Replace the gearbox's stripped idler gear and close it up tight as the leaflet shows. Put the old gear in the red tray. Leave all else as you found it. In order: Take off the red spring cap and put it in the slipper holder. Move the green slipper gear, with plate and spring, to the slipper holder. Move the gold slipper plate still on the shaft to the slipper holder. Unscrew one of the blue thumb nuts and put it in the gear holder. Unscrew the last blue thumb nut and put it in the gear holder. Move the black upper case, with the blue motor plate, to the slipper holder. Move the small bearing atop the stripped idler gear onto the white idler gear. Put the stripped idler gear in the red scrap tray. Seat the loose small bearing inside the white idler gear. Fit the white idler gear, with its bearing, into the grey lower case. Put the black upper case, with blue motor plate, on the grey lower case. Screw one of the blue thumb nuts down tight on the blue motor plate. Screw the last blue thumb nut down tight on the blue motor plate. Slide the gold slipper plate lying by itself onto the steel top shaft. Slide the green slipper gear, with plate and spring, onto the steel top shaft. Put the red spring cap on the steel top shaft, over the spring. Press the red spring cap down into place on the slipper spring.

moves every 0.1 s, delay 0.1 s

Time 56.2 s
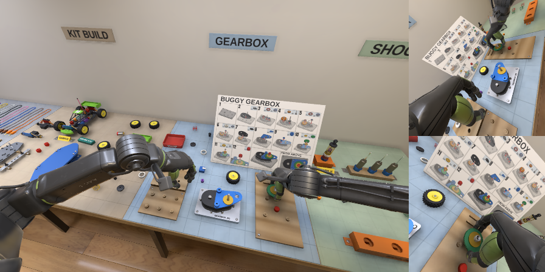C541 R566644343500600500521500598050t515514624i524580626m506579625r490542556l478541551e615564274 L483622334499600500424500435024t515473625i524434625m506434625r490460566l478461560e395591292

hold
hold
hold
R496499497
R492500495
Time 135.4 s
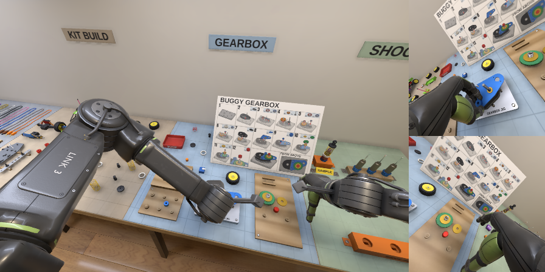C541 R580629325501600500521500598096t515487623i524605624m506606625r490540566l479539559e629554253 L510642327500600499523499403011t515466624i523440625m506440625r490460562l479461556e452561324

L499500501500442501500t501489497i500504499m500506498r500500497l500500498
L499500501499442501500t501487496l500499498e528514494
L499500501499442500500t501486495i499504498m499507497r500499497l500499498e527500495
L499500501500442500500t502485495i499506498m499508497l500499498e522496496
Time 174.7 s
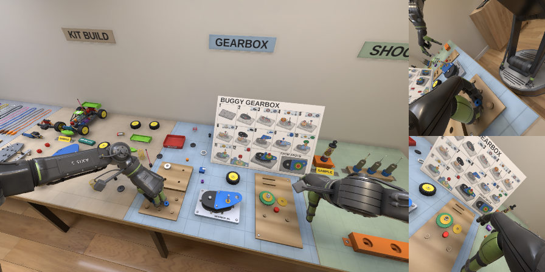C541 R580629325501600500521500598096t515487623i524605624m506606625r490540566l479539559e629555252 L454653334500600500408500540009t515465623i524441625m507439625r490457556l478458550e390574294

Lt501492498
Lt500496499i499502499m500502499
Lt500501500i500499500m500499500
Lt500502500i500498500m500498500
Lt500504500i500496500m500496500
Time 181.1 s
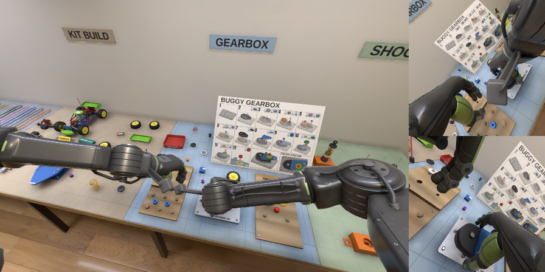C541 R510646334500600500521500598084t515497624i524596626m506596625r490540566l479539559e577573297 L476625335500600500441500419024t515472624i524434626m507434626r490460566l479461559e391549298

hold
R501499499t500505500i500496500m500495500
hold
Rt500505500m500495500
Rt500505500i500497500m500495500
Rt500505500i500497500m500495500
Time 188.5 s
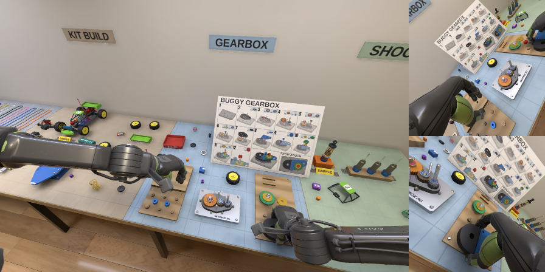C541 R560651312505600500521499598061t515509624i523583625m506586625r490543556l478542551e619569269 L476625335500600500441500419024t515472624i524434626m507434626r490460566l479461559e391549299

hold
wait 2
Rt501528496i500487499m500486498
R500499498t500513499i500494500m500494499
Rt500499500i500501500m500501500
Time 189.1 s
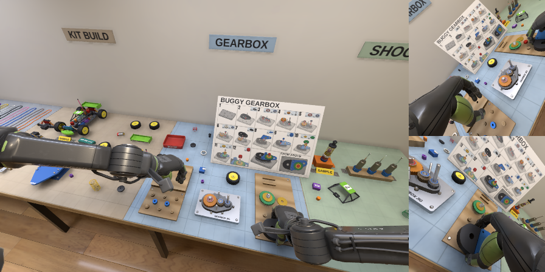C541 R560651312505600500521499598061t515508624i524584625m506586625r490543556l478542551e619569269 L476625335500600500441500419024t515472624i524434626m507434626r490460566l479461559e391549299

Rt500497500i499502500m500502500
Rt500496500i499504500m500504500
Rt500488500i500512500m500512500r500499502l500499502
Rt500490500m500510500r500498506l500499503
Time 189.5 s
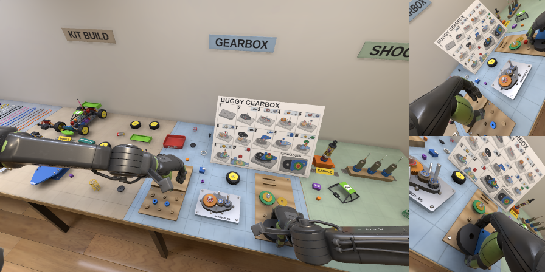C541 R560651311505600500521499598074t514502625i523590626m506593626r490543556l478541551e619569269 L476625335500600500441500419024t515472624i524434626m507434626r490460566l479461559e391549299

Rt501495500i500506500m500504500r500499504l501497504
Ri500501500r500497504l501499505
Rr500499505l500500503
Rt500501500l500500503
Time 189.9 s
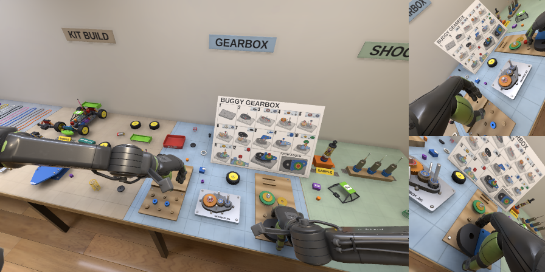C541 R560651311505600500521499598085t515496624i523596626m506597626r490540562l479539556e619569269 L476625335500600500441500419024t515472624i524434626m507434626r490460566l479461559e391549299

Rr500501503
hold
Rr500500501l500500501
R500496499
R500491499
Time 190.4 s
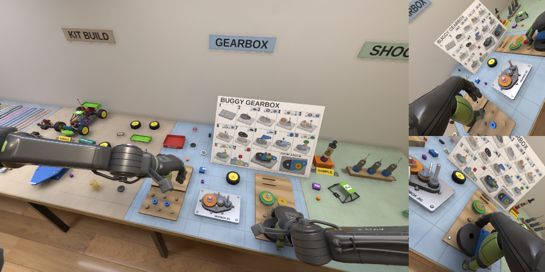C541 R560651311505600500521499598084t515497625i523596626m506597626r490540566l478539559e619569269 L476625335500600500441500419024t515472624i524434626m507434626r490460566l479461559e391549299

R501483499
R501476499
R500473500
R500475500e503484499
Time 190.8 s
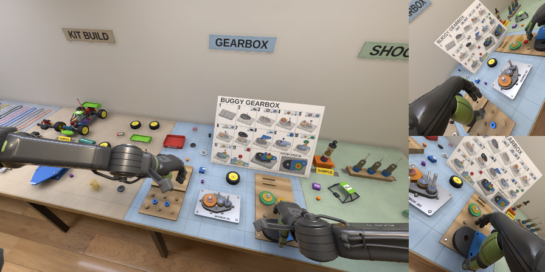C541 R560644311505600500521499598084t515497625i523596626m506597626r490540566l478539559e620566268 L476625335500600500441500419024t515472624i524434626m507434626r490460566l479461559e391549299

R500481499
R500487499
R500493499
hold
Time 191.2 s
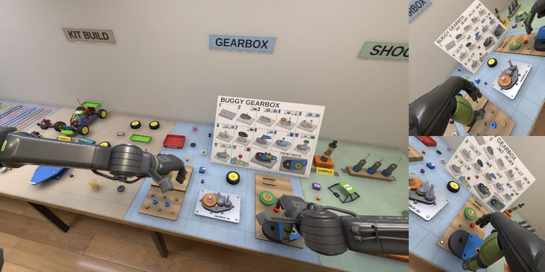C541 R560636312505600500521499598084t515497625i523596626m506597626r490540566l478539559e621561267 L476625335500600500441500419024t515472624i524434626m507434626r490460566l479461559e391549299

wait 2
Rt508505501i501505499m500501500
Rt538527498i501519493m500513499r500497508l501499503
Rt556554484i502532485m499532494r497515541l499501519
Rt545575464i502536477m498544485r493563552l490529543
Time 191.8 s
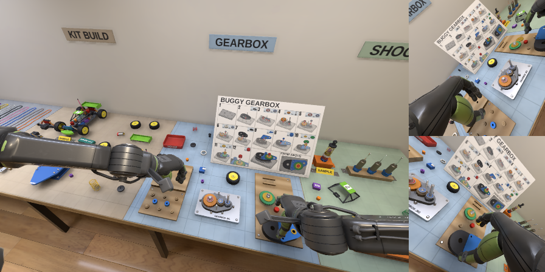C541 R560636312505600500521499598077t554522622i525616619m506613625r490538582l479537566e621561267 L476625335500600500441500419024t515472624i524434626m507434626r490460566l479461559e391549299

Rt506578454i502525482m498539480r493597525l482573530
Rt483555465i501512489m499523483r496582493l483576506
Rt490523482i500505494l488547486
Rt495506496i500500499m500499500r500510492l498514490
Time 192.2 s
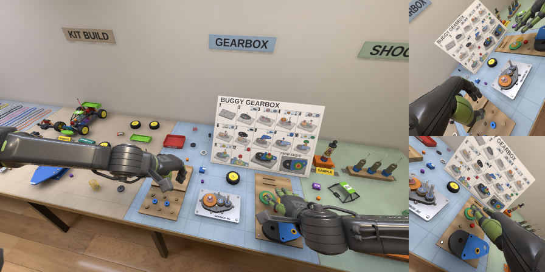C541 R560636312505600500521499598032t563598577i527640601m505651605r483634608l461611596e621561267 L476625335500600500441500419024t515472624i524434626m507434626r490460566l479461559e391549299

Rt494496507i502495504m500464521r501486509l500499500
Rt488488515i502483513m500411513r504435515l504474513
Rt480482516i503480514m501397468r506404481l513432502
Rt476483511i501481511m501432440r505424446l516426468
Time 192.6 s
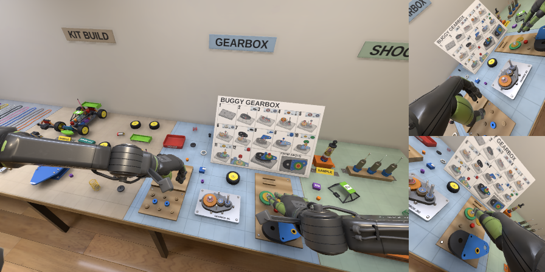C541 R560636312505600500521499598000t553592587i528625614m504583624r486592621l463599601e621561267 L476625335500600500441500419024t515472624i524434626m507434626r490460566l479461559e391549299

Rt483493502i501490504r503467447l510453453
Rt492496501i500495501m500499481l505489465
Rt499497502i500496500m500501494l503501486
Rt499499500i500503498r500501494
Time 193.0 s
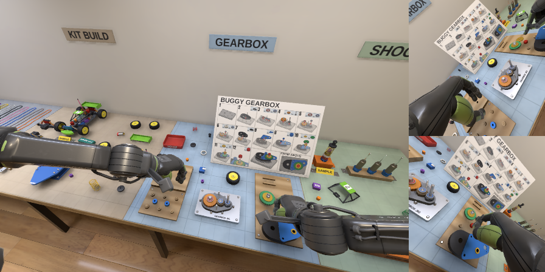C541 R560636312505600500521499598000t533580594i528606624m505540566r490536564l477537558e621561267 L476625335500600500441500419024t515472624i524434626m507434626r490460566l479461559e391549299

Rt500499500i501505497l501501498 Lt500502501i500496501m499501499
Ri501506497r500501497 Lt499512502i498485502m499512490
Ri501504497 Lt500526501i497472501m499522473
Ri500504497 Lt500533498i493468497m500519460
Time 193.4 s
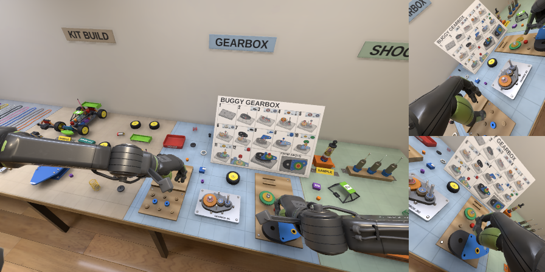C541 R560636312505600500521499598000t533578595i528606624m505540564r490538559l478538555e621561267 L476625335500600500441500419032t514480626i523423628m506442619r490460566l479461559e391549299

Ri500504497 Lt501527497i494477496m501509467
Ri500504497 Li495488497m501500479
Ri501504497 Lm500500490
Ri501504497
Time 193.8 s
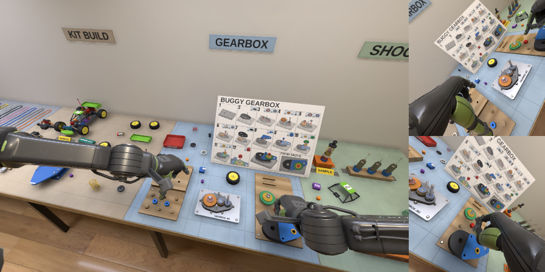C541 R560636312505600500521499598000t533578595i528606624m505540564r490538559l478538555e621561267 L476625335500600500441500419071t515511623i516395624m506456577r490460566l479461559e391549299

Ri501504497 Lt500501500
Lm500500499
Ri500504497
Ri500504497 Lt500497501i500502501
R496498499 L503500499t500488501i500512501
R490497500i501504497 L508501499t500488501
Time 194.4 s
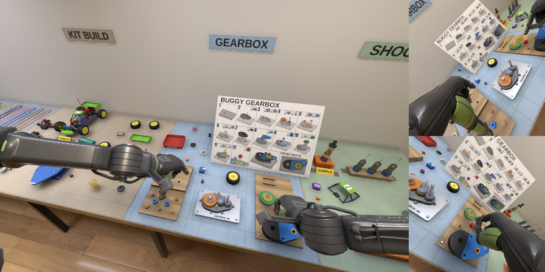C541 R560636312505600500521499598000t533578595i528606624m505540564r490538559l478538555e621561267 L476625335500600500441500419068t515510624i515398625m506456574r490460566l479461559e391549299

R479497501501498500500i501504497 L516503499t500489500i500512496
R468497502503495501500i501504497e481504524 L524505499t500491495i500511488
R466499502506492502500e481508521 L533508498t500489489i501512483
R469502501508488502500e486510514 L541510498500501500500t501489483i501510487
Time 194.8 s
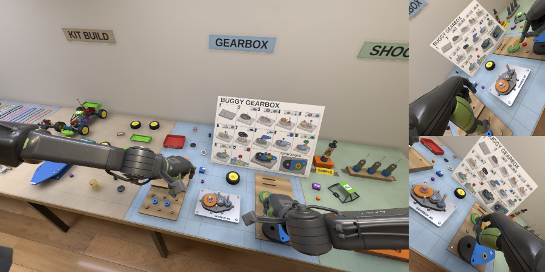C541 R550635313504600503516496599000t533578595i528606624m505540564r490538559l478538555e616562274 L484627335500600500441500419042t515494622i515417617m506456574r490460566l479461559e396550304

R475506499510486502500e493511507 L543513498500504500500t501490487i501510494
R480506498510485503500 L542514498501508499500t501488493i501510499
R483506498510485503500 L536515497502512498500t500490498i500505500
R485507499511486503500 L530515497503515497500t501490499i501505500
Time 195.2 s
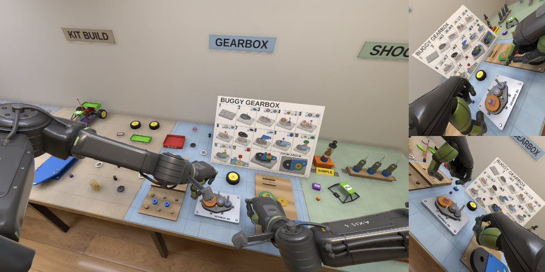C541 R539638313499599517496483598000t533578595i528606624m505540564r490538559l478538555e612567277 L502633335501600500434501425021t517479607i517430608m506456574r490460566l479461559e412554315

R487508499511486503500 L523514498503516497500t499502499i500502499
R488508499510485503500 L518512499502515497500t499506500i500502500
R489508499510485503500 L513509499501512498500t500500499i500502500
R490508499510486503500e509516484 L508505499501508499500t501497500
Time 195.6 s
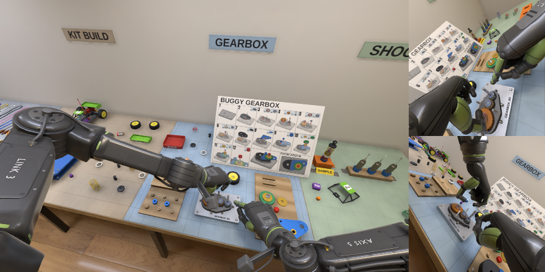C541 R533641314490595531476468591000t533578595i528606624m505540564r490538559l478538555e614572274 L512639334505600503419505441019t516479607i517433608m506457574r490460566l479461559e420558318

R491507499509487503500e508516484 L504502499501504499500t501496500
R493505499508489502500e504511489 Lt500497500
R495503499506493502500 Lt500498499i501503499m500500499
Lt500498500i500501500m501500500
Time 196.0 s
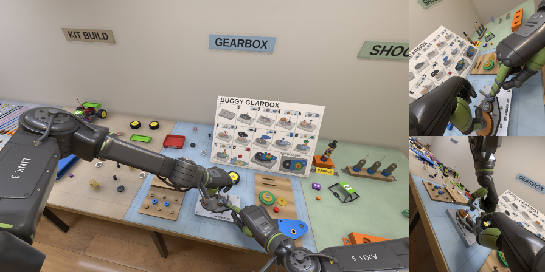C541 R529645314480589540461455580000t533578595i528606624m505540564r490538559l478538555e616579268 L514641334506600503416507446012t517473606i518435608m506457574r490460566l479461559e421559319

Lt500498499i500503499m500500499
R499499499500500500500 Lt500500501i499499500m500500501
Lt501499500i500499500
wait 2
R499502501 L500503499
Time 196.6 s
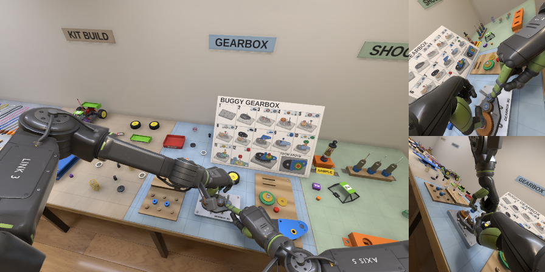C541 R529645314480589541461455580000t533578595i528606624m505540564r490538559l478538555e616579268 L514641334506600503416507446010t518471606i518435607m506457574r490460566l479461559e421559319

R498505504 L500507498
R496509507 L500511498500501500500
R495512509 L500514498
R496512507500499500500 L500512498
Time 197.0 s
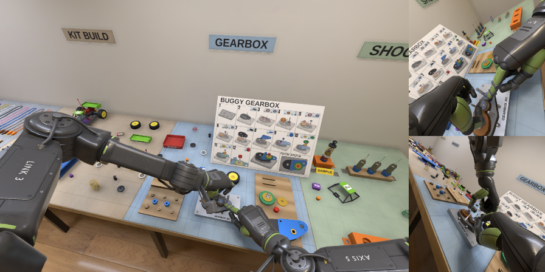C541 R528649317480589541461455580000t533578595i528606624m505540564r490538559l478538555e614582270 L514645334505600503416506447010t518471606i518435607m506457574r490460566l479461559e422563319

R497511504 L500507498
R498508501e495503504
R499506500
L499499499
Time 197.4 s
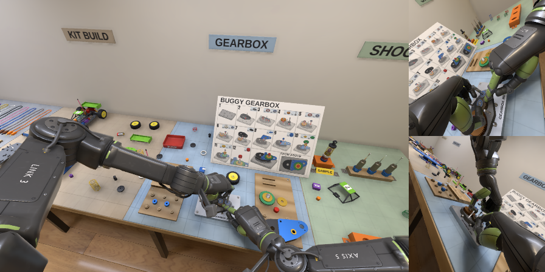C541 R527653318479589540460455580000t533578595i528606624m505540564r490538559l478538555e613583270 L514648334506600503416506447010t518471606i518435607m506457574r490460566l479461559e422565319

hold
L500499499
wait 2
R500502499
R500505499
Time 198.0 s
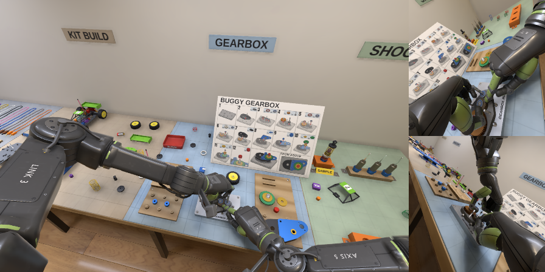C541 R527653318479589540460455580000t533578595i528606624m505540564r490538559l478538555e612584271 L514648334506600503416507447010t518471606i518435607m506457574r490460566l479461559e422565319

R500506499
R500506499i500503498
R500507500i500503497
hold
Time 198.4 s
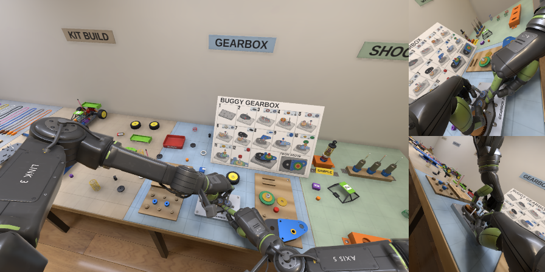C541 R527655319479589541460454579000t533578595i529609623m505540564r490538559l478538555e612586270 L514648334506600503416507447010t518471606i518435607m506457574r490460566l479461559e422565319

Ri500500498
R499504502i500498499
R499505501i500499499
R499506501i499494501
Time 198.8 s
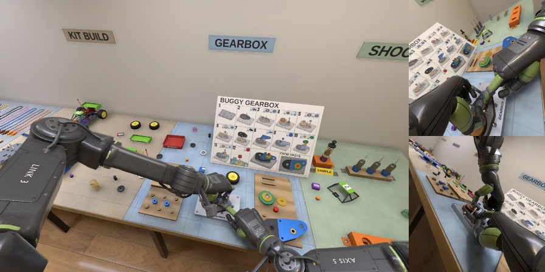C541 R527656319478588542461453579000t533578595i529613619m505540564r490538559l478538555e612586270 L514648334506600503416506447010t518471606i518435607m506457574r490460566l479461559e422565320

Ri499496502
Ri499495503
Ri500495503
Ri500494503
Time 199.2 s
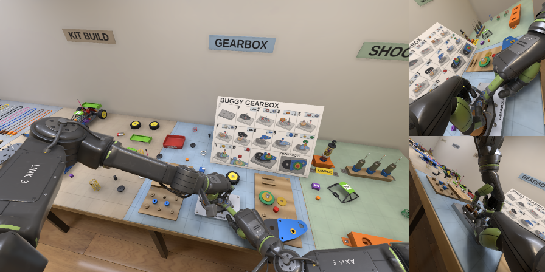C541 R527656319478588542461452578000t533578595i529613619m505540564r490538559l478538555e612587270 L514648334506600503416507447010t518471606i518435607m506457574r490460566l479461559e422565320

Ri500493503 L499500500
R499505501i499493504 L498503499
R499506501 L498506499
R499507501i499493504 L499507500
Ri500492503 L499506500
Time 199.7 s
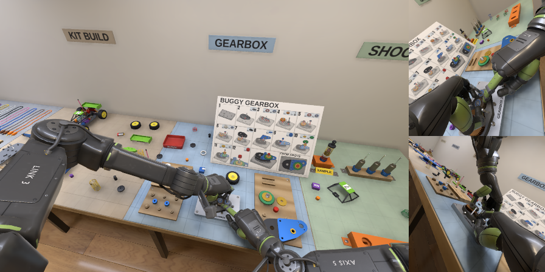C541 R527656319477587543461451578000t533578595i529613620m505540564r490538559l478538555e612587269 L514649334505600504416507447010t518471606i518435607m506457574r490460566l479461559e422566320

Ri500491503
hold
R499507502i499490504
Ri499490504
Ri499489504
hold
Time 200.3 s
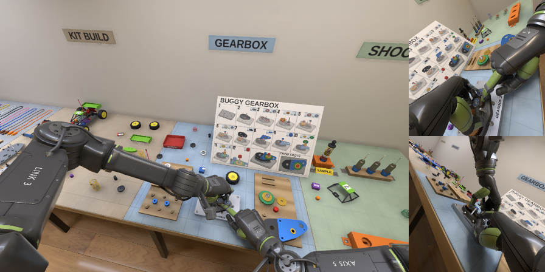C541 R527656319477587543461451578000t533578595i529613620m505540564r490538559l478538555e612588269 L514651334506600503416507447010t518471606i518435607m506457574r490460566l479461559e422567320

L498500501
Ri499488504 L498500502
hold
Ri499487504
hold
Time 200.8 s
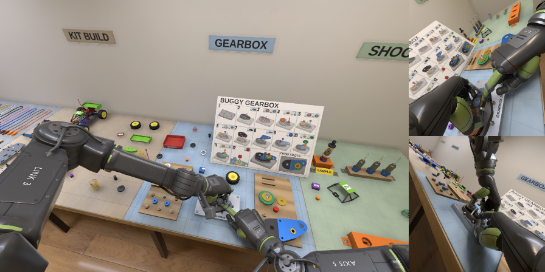C541 R527656319477587544461451578000t533578595i529612621m505540564r490538559l478538555e612588269 L513651334506600503416507447010t518471606i518435607m506457574r490460566l479461559e422567320

Ri499486504
Ri499486504 L499501500t500499500i500501500
Ri499486504 L499502500t500496499i501503499m500500498r500500499l500500499
Ri499486504 L499503501t500499500i500501500m500500499r500500501l501500500
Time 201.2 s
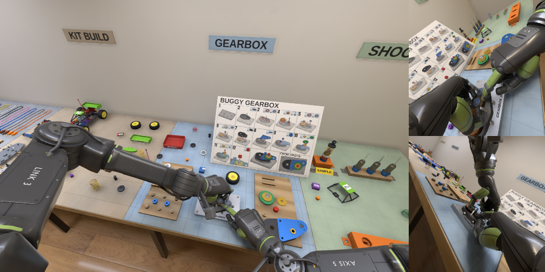C541 R527656319477587544461451578000t533578595i529611621m505540564r490538559l478538555e612588269 L513651334506600503416507447009t518470606i518435607m506457574r490460566l479461559e422567320

Ri499486504 L499504501t500497499i500503499m500500499r500500499l501500499
R500507501i499485504 L499504500t500496499i500504498m500500497r500500497l501500497
hold
L499504500500500500500i501504499m500500497r500500497
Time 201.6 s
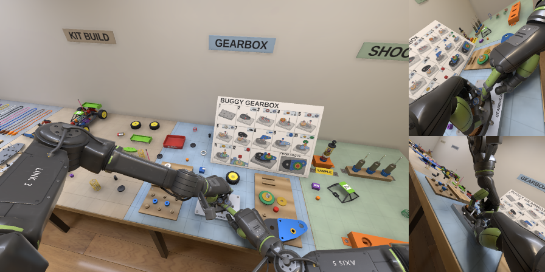C541 R527656319477587544461451578000t533578595i529610621m505540564r490538559l478538555e612587269 L514652335506600504416507447006t518468604i518437606m506457571r490460563l479461557e423568320

Lm500500497r500500497l500500498
Lt500496500m500500497l501499498
Ri498485504 L499503501t500497500m500500497r500500497l500499498
Lt500498501i500503500m500500497l500499498
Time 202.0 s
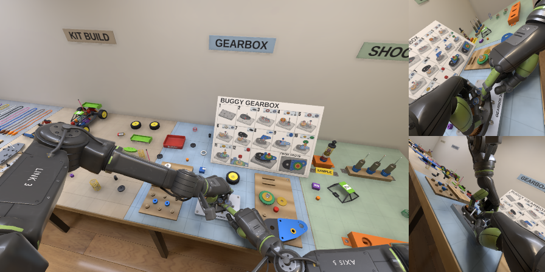C541 R527656319477587544461451578000t533578595i529610621m505540564r490538559l478538555e612587270 L514652335506600504416507447005t518467604i518437607m506457567r491460560l479460554e423568320

Ri498485505 Lt500499501i500502500r499499498
Lt500500501i500501500m500499499l500499499
Lm500499501r500499500l500500501
Lt500501501m500500503r500499502l500500502
Ri499486504 Lt500498500i500503499m500500503r500500503l500501503
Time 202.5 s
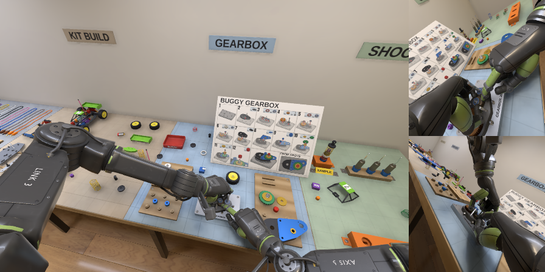C541 R527656319477587544461451578000t533578595i529610622m505540564r490538559l478538555e612587270 L514652335506600504416507447006t518468605i518437607m506456567r490459559l478460554e423568320

Lt500494498i501507497r500500501l501500501
Lt501489496i502511495m500500499r500500499l501500499
Li502511495m500500497r500499497l501499498
Lt501488496i502512495l500499498
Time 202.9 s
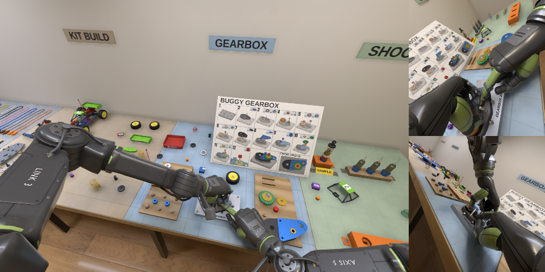C541 R527656319477587544461451578000t533578595i529610622m505540564r490538559l478538555e612587270 L514652335506600504416507447006t518467605i518438607m506456567r490459560l479460554e423568320

Lm500500497r500499498l500500498
Lm500499498r500499498l500499498
Lm500499498
Ri498486503
hold
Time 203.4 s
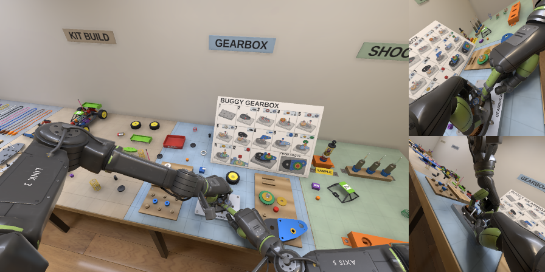C541 R527656319477587544461451578000t533578595i529610621m505540564r490538559l478538555e612587270 L514652335506600504416507447006t518467605i518439607m506455563r490457557l478458551e423568320

hold
hold
Ri498485504 L499501501
L499498501
L499497501
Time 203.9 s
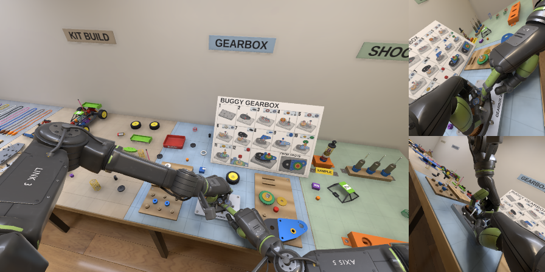C541 R527656319477587543461451578000t533578595i529610621m505540564r490538559l478538555e612587270 L514651334506600504416507447005t518467606i518439607m506455563r490457557l478458551e423568320

Lt501487494r499499499
Ri497485504 L499497501
L499496500
Ri497484505
